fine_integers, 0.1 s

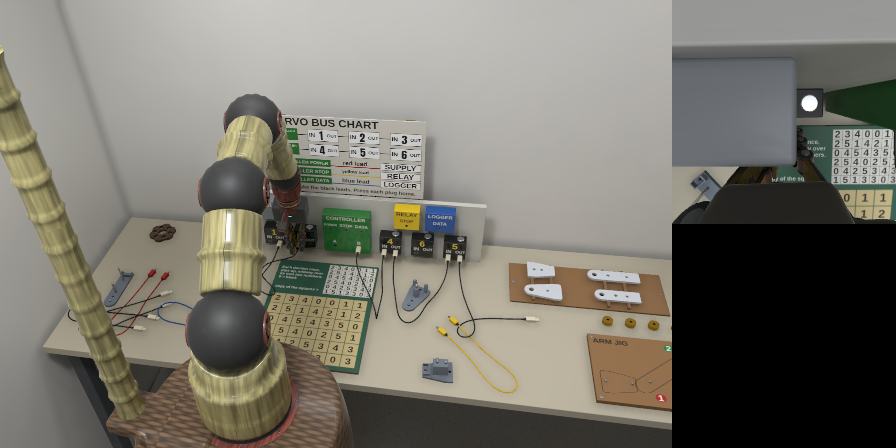R 742 170 66, 14 2 -99, 12 -99 0, 12. Base. Camera -543 -373 1264, 74 24 -63, 27 -96 -5
74201,16987,6563,-31173,-1846,-2287,1179,0,0,0

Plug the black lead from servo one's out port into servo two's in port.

74387,17014,6625,-31156,-1835,-2528,2679,-11,2,0
